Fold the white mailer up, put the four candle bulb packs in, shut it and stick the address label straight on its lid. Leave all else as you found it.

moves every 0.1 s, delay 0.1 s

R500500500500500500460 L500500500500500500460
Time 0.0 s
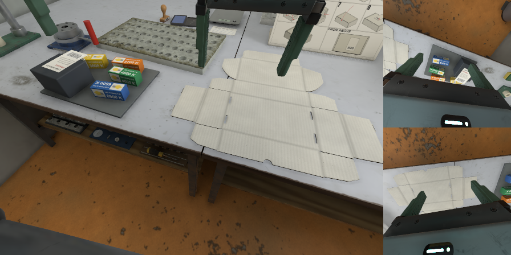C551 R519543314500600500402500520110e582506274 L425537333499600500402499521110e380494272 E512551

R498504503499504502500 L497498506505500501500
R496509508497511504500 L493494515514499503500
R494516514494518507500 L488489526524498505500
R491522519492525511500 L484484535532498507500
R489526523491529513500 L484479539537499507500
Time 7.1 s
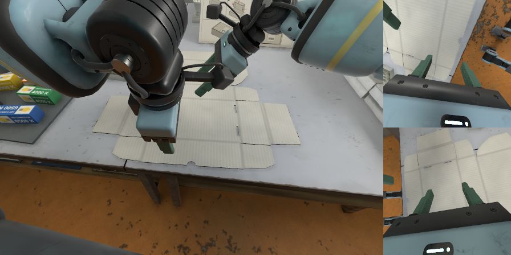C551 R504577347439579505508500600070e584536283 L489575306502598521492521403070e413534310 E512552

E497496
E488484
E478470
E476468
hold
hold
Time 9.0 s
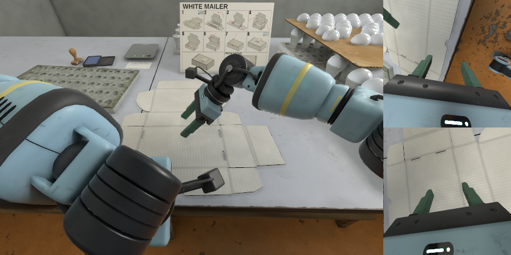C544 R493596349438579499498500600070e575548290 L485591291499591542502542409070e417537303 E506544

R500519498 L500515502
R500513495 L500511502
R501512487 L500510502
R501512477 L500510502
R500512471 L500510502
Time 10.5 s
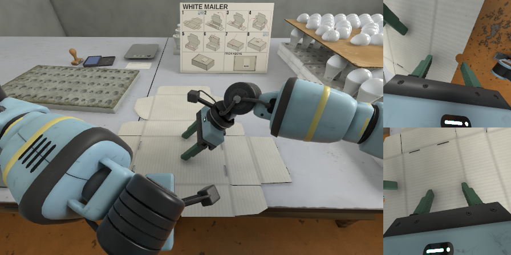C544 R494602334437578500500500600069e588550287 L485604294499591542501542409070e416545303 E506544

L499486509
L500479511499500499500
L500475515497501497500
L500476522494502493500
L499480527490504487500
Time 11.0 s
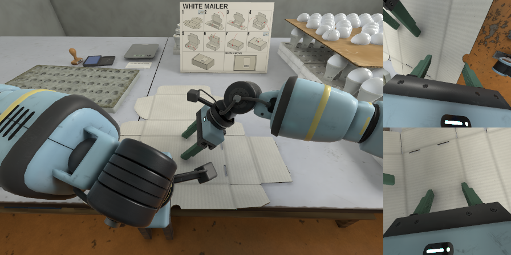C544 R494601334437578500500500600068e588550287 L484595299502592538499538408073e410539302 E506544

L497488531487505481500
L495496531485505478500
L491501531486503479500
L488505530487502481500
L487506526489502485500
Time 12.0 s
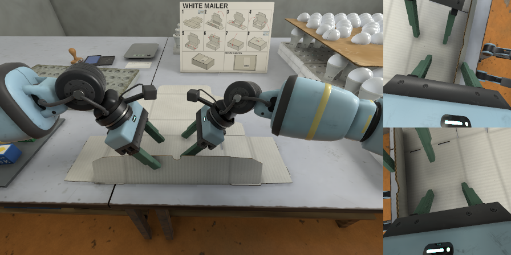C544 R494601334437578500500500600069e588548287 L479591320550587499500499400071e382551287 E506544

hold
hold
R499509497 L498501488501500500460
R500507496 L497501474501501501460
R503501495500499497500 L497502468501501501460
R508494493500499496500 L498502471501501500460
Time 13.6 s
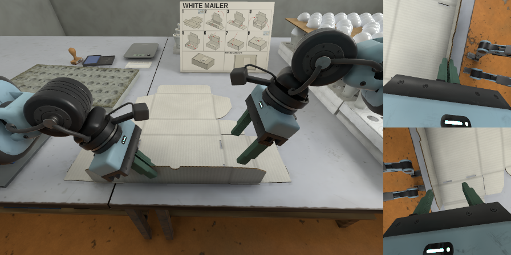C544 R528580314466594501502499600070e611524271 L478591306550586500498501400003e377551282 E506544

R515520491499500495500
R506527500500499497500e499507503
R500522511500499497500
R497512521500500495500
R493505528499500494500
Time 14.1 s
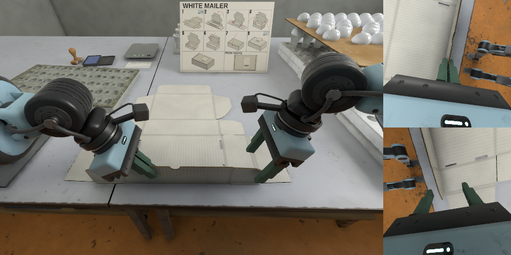C544 R535589311475597501501500600070e613526270 L478591306550586500498501400003e377551282 E506544

R488501531500500493500
R480499527500501495500
R477498521500502497500
R486495517501506498500
R498491517501513500500e491491502 L500500499500500499500
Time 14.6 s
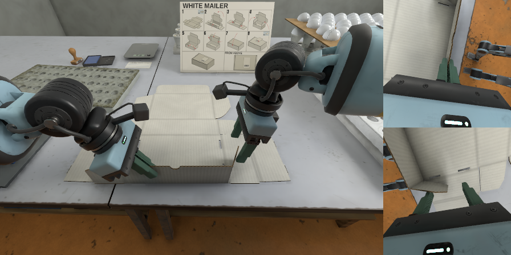C544 R527590325485599499502501600070e597526280 L478591306550587500499501400003e377551282 E506544

R509487522500522502500 L499499499
R515485526499530503500 L499498500499500498500
R516489526497534504500 L500497501499500497500
R514495524494536505500 L500497500500500497500
R510502521491536506500 L499497500500500497500
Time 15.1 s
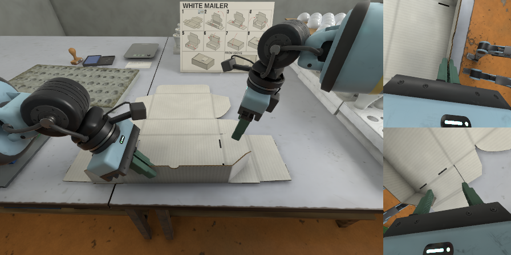C544 R532584337483598505545504589070e595523281 L478590306552586500499501400003e376551281 E506544

R508506518490536506500 L499497500500500497500
R507507517489535506500 L499498500500500497500
R507508518489535507500e494507504 L499498500500500497500
R507510518489535508500 L499497500499500497500
R506512517490533509500 L500497501499500497500
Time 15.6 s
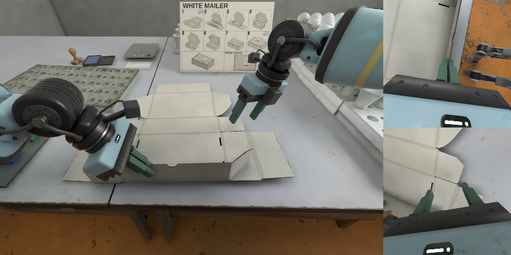C544 R536587347473596500589525538070e593527283 L477589306555583501499501400003e374551279 E506544

R502517512492524510500 L500498500
R499519508495514510500 L500499500
R494518503498506508500 L500500500500500499500
R488514501500502506500
R482506500 L501502500500500500500
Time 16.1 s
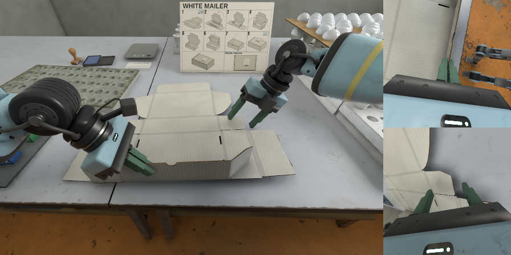C544 R537596353457590500590543498070e593536284 L477588306557582500499501400003e374551279 E506544

R479499500500499499500 L501504500500500502500
R481493500500499497500 L503507499500501505500
R485491500500500496500 L505509500500501506500
R491493500 L504506500500501504500
hold
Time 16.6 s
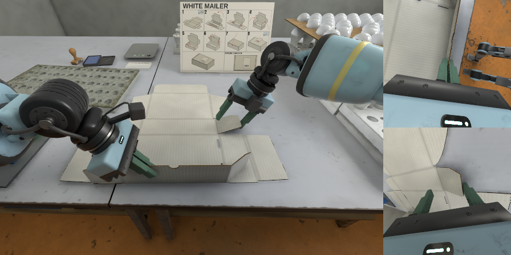C544 R528595354459591500591541498071e588535287 L478591306551586501500501400003e377551282 E506544

R499500499500500500500 L501502499
hold
hold
hold
R497502502499499498460
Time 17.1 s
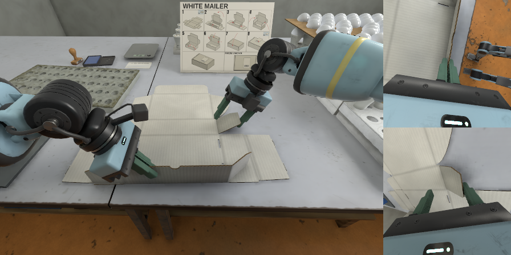C544 R527594353460591501591540499070e587535287 L478591306551586501500501400003e377551282 E506544

R495503503498498496460
R494503503498498495460
R494503502498499494460
R495503502498499494463
R495503503498498495500
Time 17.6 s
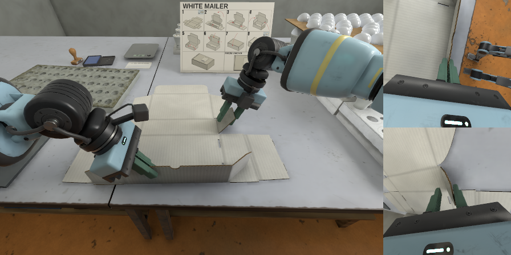C544 R525595354466594497594534500022e580535289 L478591306550586501500501400003e377551282 E506544

R495503503498498495500
R496505503498499495500
hold
hold
hold
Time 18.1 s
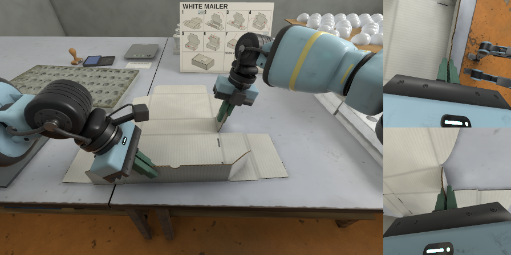C544 R523595356474596494596526502003e571535291 L478592306550586502500502400003e377551282 E506544

L500501501500500500500
hold
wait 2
L500501501500500500500
hold
hold
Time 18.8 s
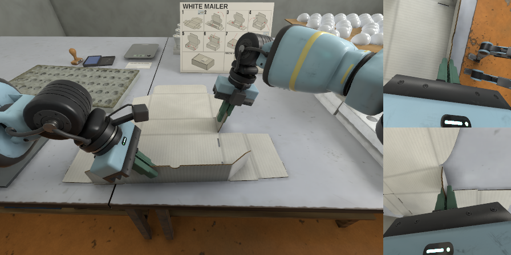C544 R523595356474596494596526502002e571535291 L478591306550586503501503400003e377551282 E506544

hold
R499504499506500499500 L500501501499500500532
R499503497513500499500 L500500501
R500501495519500500500 L495492500499502500500
R501500493523500500500 L488481499499502500500
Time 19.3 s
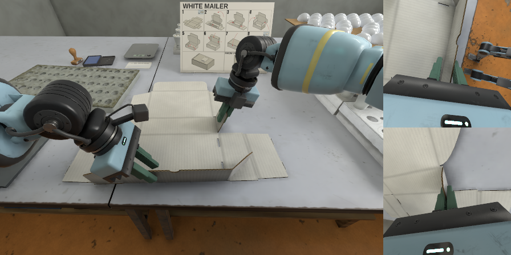C544 R522595355475597507597525505003e577532289 L478591306550586502501502400032e377551282 E506544

R501500491525500500500 L480475503499500499500
R501500491526499500500 L474472509499499497500
R500500491524498500500e513474486 L471478517500499495500
R500501491520498500500e504475489 L473489522500499492500
R500502491518499499500e507490493 L474496525500500491500
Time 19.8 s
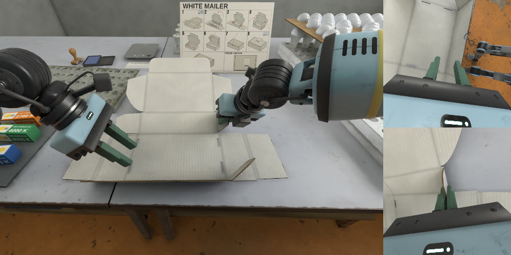C544 R522593351474583549596522515003e592518281 L465579311555583502501501400035e370547274 E506544

R500503491517499499500e516512497 L474497528500500490500
R500503492518499500500e523530499 L472497529500500490500
R500503492519499500500e525539499 L471498531499500489500
R500503493519499500500e521542499 L469498536497499486500e498505496
R500502493517499500500e515536499 L467500540494498483500e504508504
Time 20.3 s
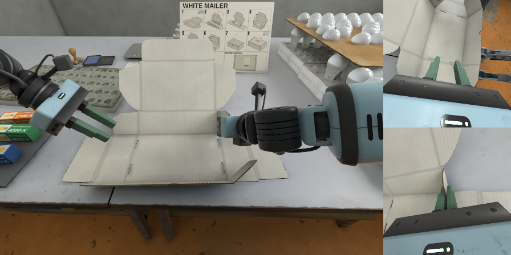C544 R522592347474562574596515521003e601525279 L450577327571571500501499400035e364550267 E506544

R500502496511499500500 L472502541489497481500
L480506539483496480500
R500501500 L485506537481495481500
L487506534482496483500
L488505530484496485500
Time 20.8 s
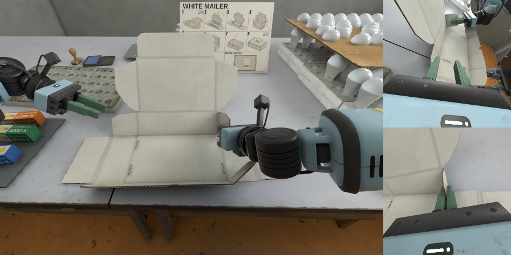C544 R522593345473552581596513524003e605536278 L437579348591540492504472404035e372558275 E506544

L490505526486496487500
L492504520489497490500
L497502510494499495500
hold
hold
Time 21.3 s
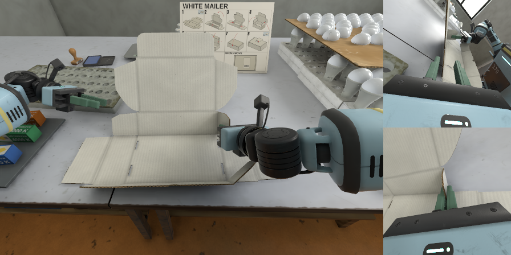C544 R522593345473552581596513524003e605536278 L433581358597521490501453412035e386563287 E506544

hold
L509501503495503505500
L520502504490506510500
L532506502491506511500
R501501500 L537510498494504508500
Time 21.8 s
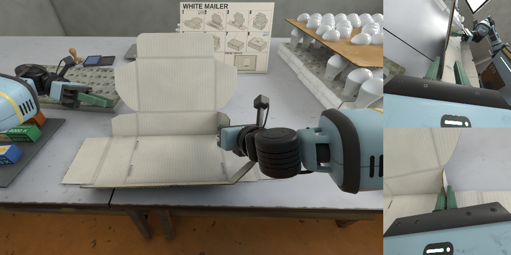C544 R522593345473552581596513524003e605536278 L439582359594529482501446416035e391561291 E506544

L539513494497502504500
L539514492
L535513492e497507497
L528510494
L516505496
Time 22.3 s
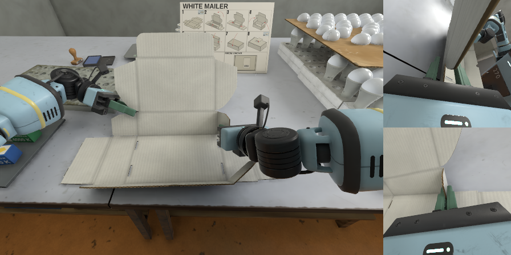C544 R522593345473552581596513524003e605536278 L459588356592533478502443418035e393563292 E506544

hold
L500501500
hold
hold
hold
L500500500500500500465
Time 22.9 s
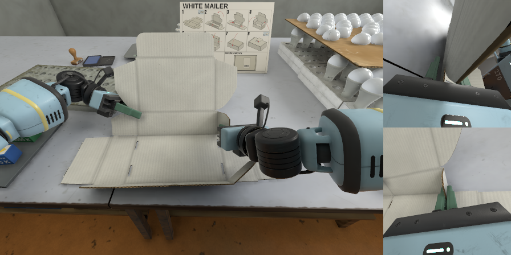C544 R522593345473552581596513524003e605536278 L462589355592533479502443418035e393564292 E506544

hold
hold
hold
hold
hold
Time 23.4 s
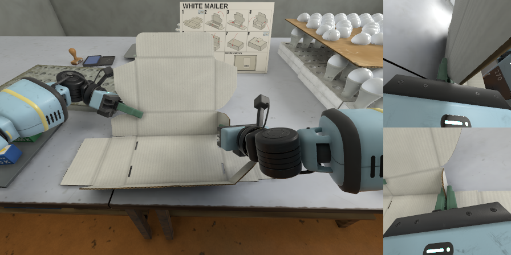C544 R522593345472552581596513524003e605536278 L462589355592533479502443418003e393564292 E506544

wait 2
R501501500501500499540
R501501500501500499540
R500500500500500499540
R500500500500500500540
R500499500500500500540
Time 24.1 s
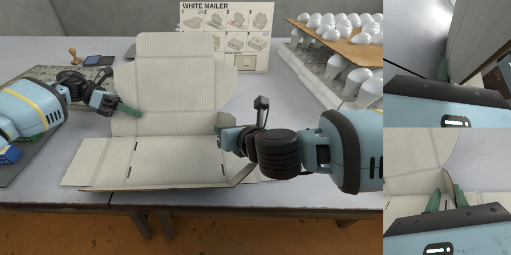C544 R522593345473552581596512524041e605536278 L462589355592533479502442419003e393564292 E506544

R500500500500500500540
R500500500500500500540
R500500500500500500526
hold
hold
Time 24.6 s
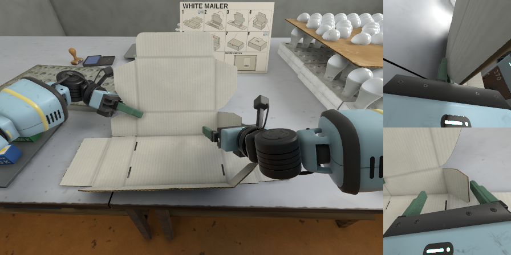C544 R522593345473552581596512524110e605536278 L462589355592533479502442419003e393564292 E506544

R502493496
R504481489e507486493
R507472481500498499500e513476487
R511468475499494497500e518470479
R516473473496487493500
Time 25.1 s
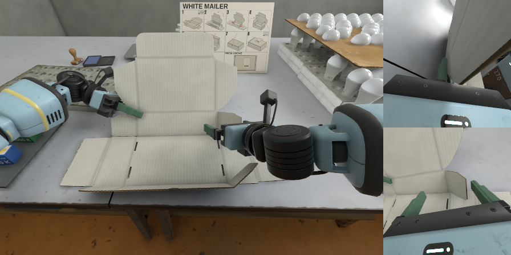C544 R524587341472552581596512525110e608531275 L462590355592533479502442419003e394564292 E506544

R522484471493478488500
R521490475493475487500 L499498500
R515496483494480491500e507467473 L497497500502500499500
R511500489495484493500e497469482 L495496500503500498500
R511501490496486493500e496474485 L494496499503500498500
